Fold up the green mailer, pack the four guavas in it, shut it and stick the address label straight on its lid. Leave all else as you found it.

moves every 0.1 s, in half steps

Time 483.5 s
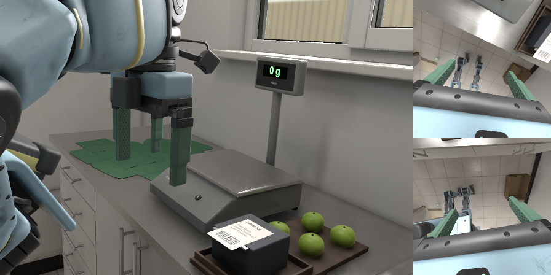C514 R484543369500600500571499429110e460511300 L466559453499600500570501429110e400518491

hold
B500501500
B501503500
B503506500
B504509500
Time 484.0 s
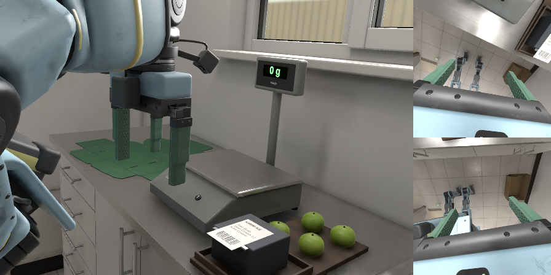C514 R484543370500600500571500429110e459511302 L466559454499600500570501429110e400518492

B505512499
B507515499
B508517499
B509520500
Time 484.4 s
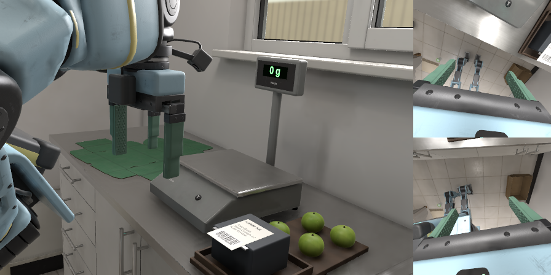C514 R481543376500600500570500429110e457511308 L463559461499600500570501429110e398518499

B510522500
B511525499
B511527499
B512530499
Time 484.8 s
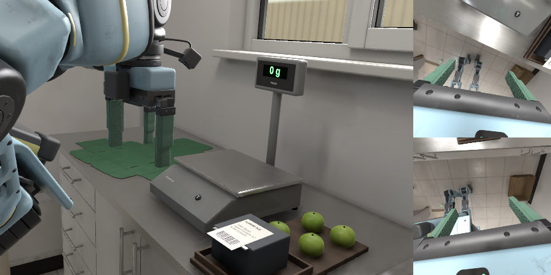C514 R477543387500600500570500429110e452511319 L459559471499600500570501429110e393518510

B514531499
B515533498
B515534499
B515535499
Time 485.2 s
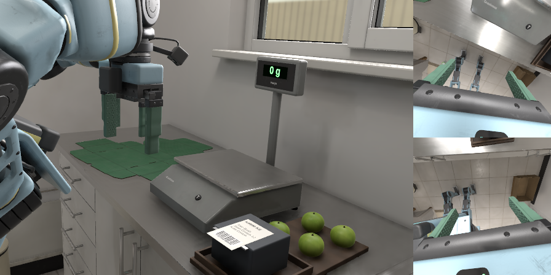C514 R471543401500600500570500429110e446511333 L454559486499600500570501428110e388518524

B516537499
B517537498
B517538498
B517539499
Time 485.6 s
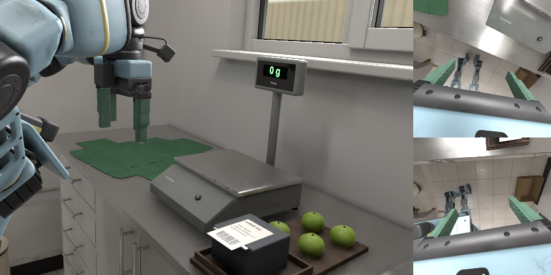C514 R465543418500600500570499428110e439511350 L448559502499600500569501428110e382518541

B517539499
B517539499
B517539499
B517538499
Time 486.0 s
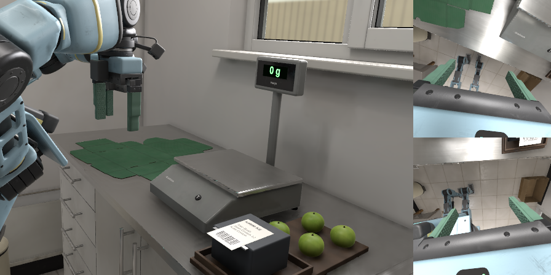C514 R458543435500600500569499428110e432511367 L441559520499600500569501428110e376518559

B517538498
B516537498
B515536499
B515534499
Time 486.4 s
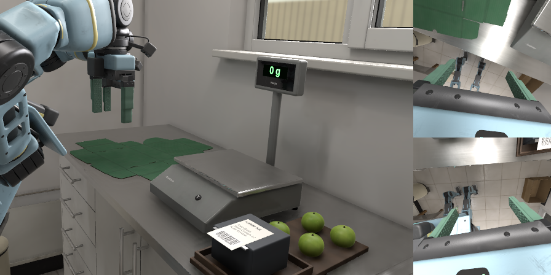C514 R451543452500600500569499428110e426511383 L435559536499600500569501428110e370518575

B515533499
B514532499
B513530499
B512528499
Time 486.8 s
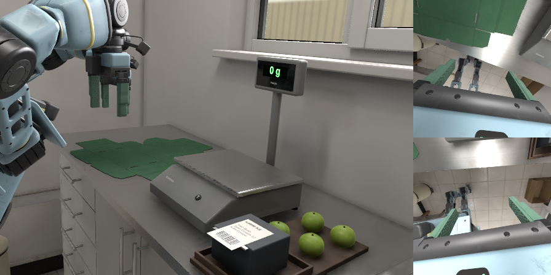C514 R446543466500600500569499428110e420511398 L430559550499600500569501427110e365518589

B511525499
B510523499
B509521499
B508518499
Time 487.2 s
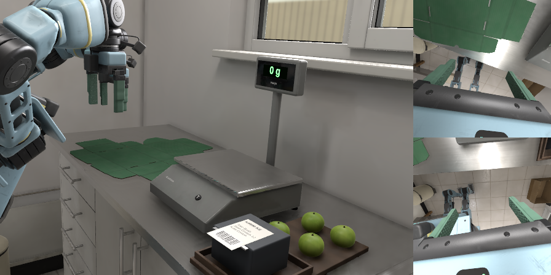C514 R442543476500600500569499427110e416511408 L426559561499600500569501427110e361518600

B507515500
B506513500
B504510500
B503507499
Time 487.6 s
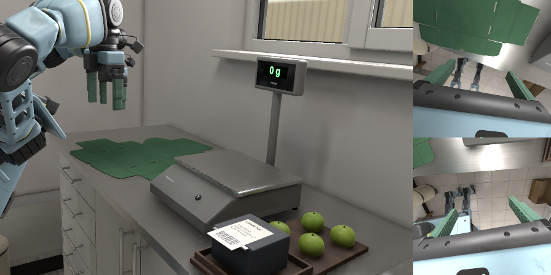C514 R440543482500600500569499427110e414511414 L424559567499600500568501427110e359518606

hold
hold
hold
hold
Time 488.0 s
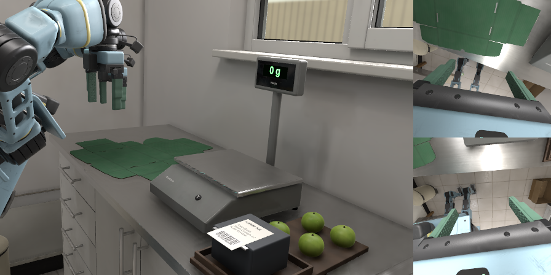C514 R440543482500600500569499427110e413511414 L424559567499600500568501427110e359518607

hold
hold
R502500499
R504500495503502501500
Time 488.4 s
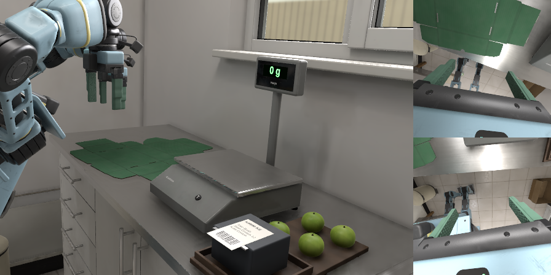C514 R440543482500600500569499427110e413511414 L424559567499600500568501427110e359518607

R508502493505504502500
R511502491508504502500
R517504489509506504500
R523506485512508505500
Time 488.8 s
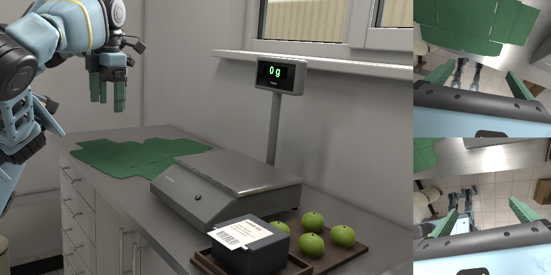C514 R442544480499600505566505425110e415515412 L424559567499600500568501427110e359518607

R527508483515508506500
R529510482517508506500
R531516483518510508500
R535520485517510511500e530560479
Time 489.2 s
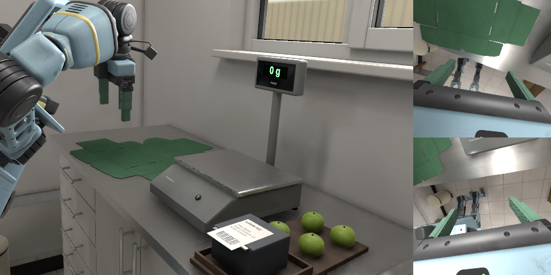C514 R447546477495599516561516423110e419525406 L424559567499600500568501427110e359518607

R538524490518508513500e537564484
R541530496518506513500e540568489
R542532502517506514500e544568496
R542536509515504515500e551570506
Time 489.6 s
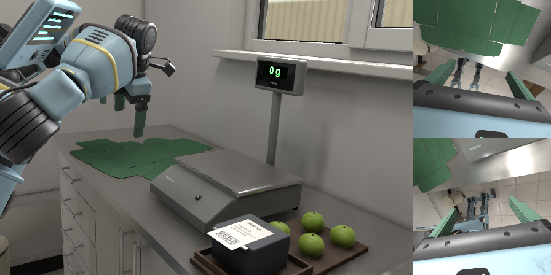C514 R457552476486594532554535423110e427540403 L424559567499600500568501427110e359518607

R540538519515500515500e556570515
R540538530512498514500e559564524
R539538542507496512500e563554536
R535536551504494511500e566548545
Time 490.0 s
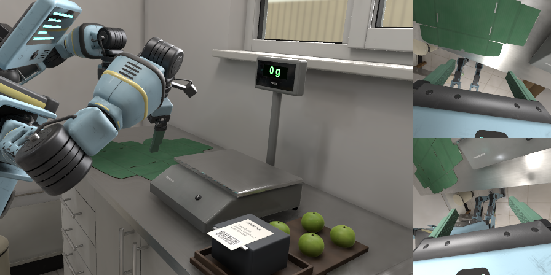C514 R466560482476588540551547428110e440554408 L424559567499600500568501427110e359518607

R530532561503492510500e565540551
R526526568499490507500
R521520571495490503500e560518567
R517516575493490499500e554504568 Le499496498
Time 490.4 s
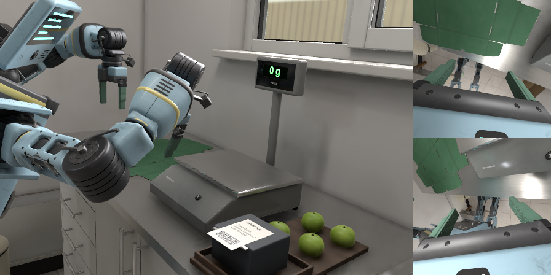C514 R472566497468587537553549431110e455561421 L424559567499600500568501427110e359518607

R512512576491488496500e547488568 Le497498499
R511504577487488493500e545478576 Le500502500
R507498574485490490500e536470574
R506496565486492487500e527464570
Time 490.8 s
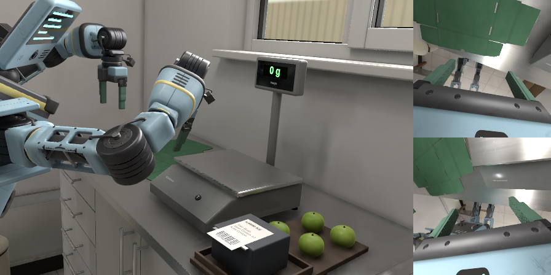C514 R474567513470592526561540432110e465557437 L424559567499600500568501427110e359517607

R504492557485492485500e520460560
R504490553484494484500e514456558
R506486547486496483500e507448553
R505486538485498481500e502450549
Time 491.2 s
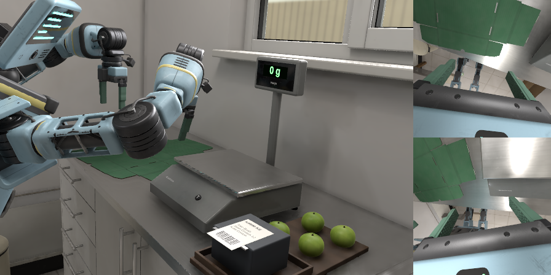C514 R476564525480597513568523431110e468547450 L424559567499600500568501427110e359518607

R504482532485498481500e498454542
R506482527488500482500e495456537
R507482521490502485500e494464531
R507482517490502487500e492468523
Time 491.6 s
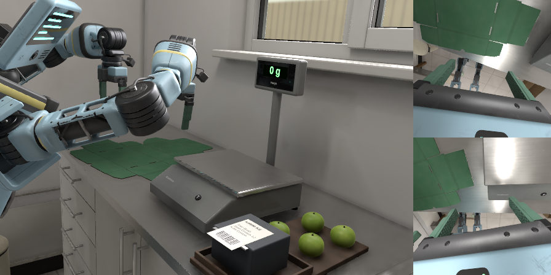C514 R477560531494600503570507429110e467537459 L424559567499600500568501427110e359518607

R504486511492500486500e493472520
R503490510494500490500e492474514
R503492505496502493500
R502494503
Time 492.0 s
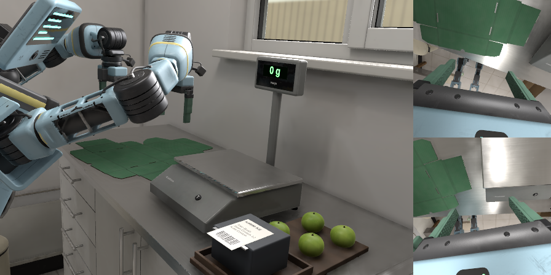C514 R478558533501600498570498428110e466532462 L424559567499600500568501427110e359518607

R501498502499500498500
hold
hold
R503514521500500500460 L495508528500500500460
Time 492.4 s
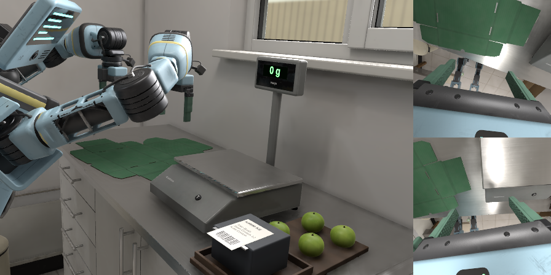C514 R478557533503600498569496428110e466531462 L424559567499600500568501427110e359518607

R506528547500500500460 L491516558500500500460
R509542573500500500460 L487524583500500500460
R511548585500500500460 L484526598501500502460
R512552587500500500460 L482528604501500502460
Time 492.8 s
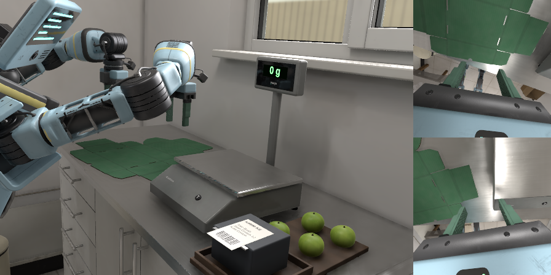C514 R480565547502600497569497428062e467533474 L422564584499600500568501427061e353522617

R512552587500500500460e496508580 L483528601500500500460
R513552589500500500460 L481528602502498499460
R513550589501500497467 L482528604503498501469
R512552587 L484528603e467520532
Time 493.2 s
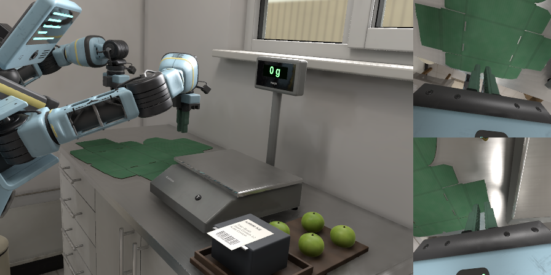C514 R482575564502600497570497428011e466536493 L419569603499600501569501428010e346528627

R513552584 L482530604e469522531
R508542569 L483526601e472522527
R508530551 L482528604
R506514527 L483528601
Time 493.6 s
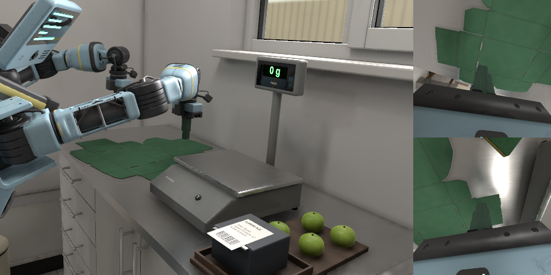C514 R485586582502600497570496428000e462541509 L415576629498600501569502428000e339533634

L482528599503500501500
R500500500 L483528601
L484526598
L487522583503498501500
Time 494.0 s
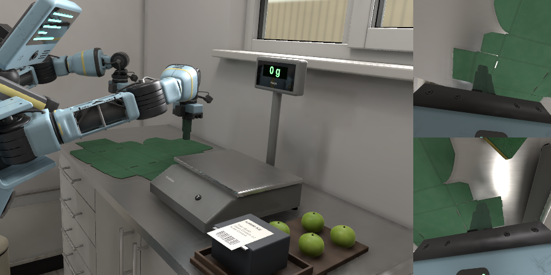C514 R485586583503600497570496428000e462542510 L412582651498600502569503427000e337539637

L490516560
L496508530
L498502508500500500500
hold
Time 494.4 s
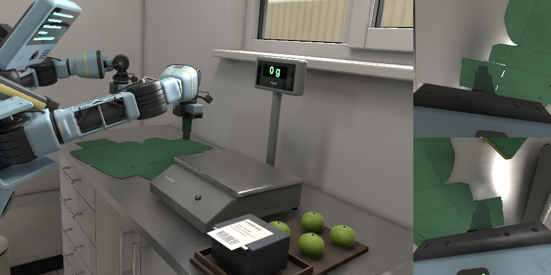C514 R485586583503600498570496428000e462542510 L411585660498600502569503428000e338541638

hold
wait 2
R503520501 L501522502
R504546503 L503546505
R506570503498502501500 L502570508e496526509
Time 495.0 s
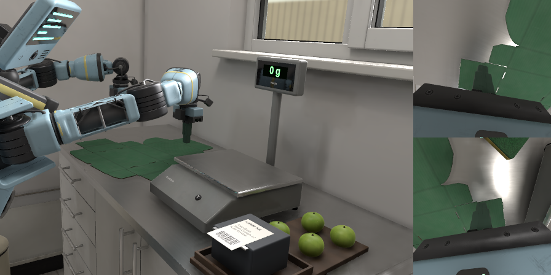C514 R485589583503600498570496428000e463544510 L411588660498600503569503428000e338543638

R509582504 L502580508e494532510
R506586503 L501586506e499536510
R503580501 L502582503
R501560502 L503562501
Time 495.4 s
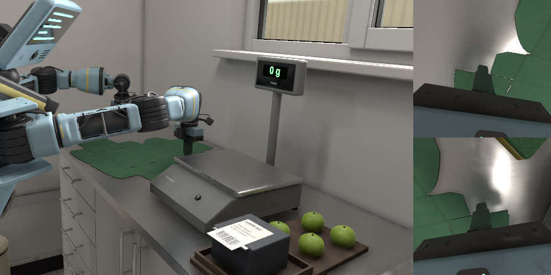C514 R487608584502600497569497428000e464552511 L411607661498600502569503428000e337550640

R500544500 L502544499
R498530501 L502530499
R498528501 L502524499
L502516499
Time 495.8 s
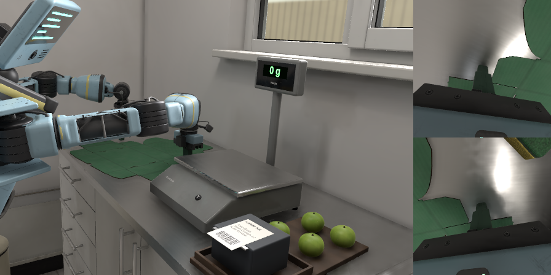C514 R487613584503600498569497428000e464555511 L411615661498600502569503428000e338554641

R498530501
L502502503
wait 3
L505502504
L506502506
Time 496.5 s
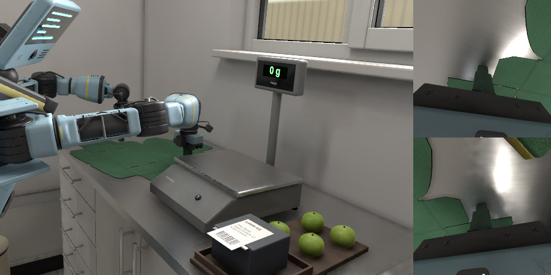C514 R487613584503600498569497428000e464555511 L411615661498600502569503428000e338555641

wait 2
L504502503
hold
R494526506 L506504499
R487518514 L515506490
